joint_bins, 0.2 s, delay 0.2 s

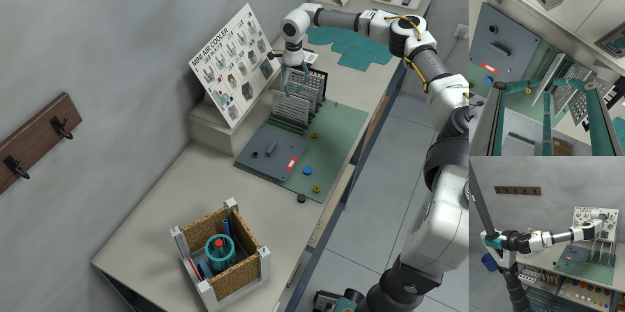R joints 93 61 -104 56 -83 82 -95, 591 -533 193, 0 0 -100, -2 -100 0, 33, tips 0 -23 200, 19 11 199, -20 11 199. Torso joints 493. Base. Camera 160 542 1217, 36 -52 -78, -87 -49 -7

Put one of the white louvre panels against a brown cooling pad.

124 127 128 126 129 125 127 35 128 133 127 125 126 128 131 127 128 128 128 128 128
